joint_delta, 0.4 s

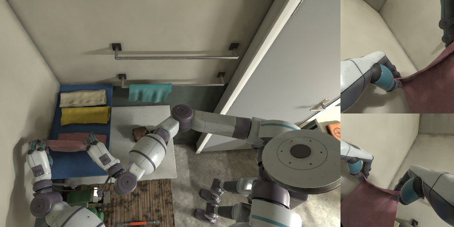R joints 98 -2 -77 79 -26 -107 74, 850 156 1362, 77 -45 -45, 38 -23 89, 0, tips 22 48 154, 30 65 155, 5 61 154. L joints 108 41 -90 54 17 33 77, 1022 240 1361, 63 -63 -45, -32 32 -89, 0, tips 21 -46 154, 31 -64 155, 6 -59 154. Torso joints 524. Base. Camera 467 364 2227, 10 -48 -87, -93 -35 8

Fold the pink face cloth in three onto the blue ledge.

R513508486502515499510500t503530488i498479491m502492496 L498494506495503499495501t503468487i498522490m500508495 B500500500
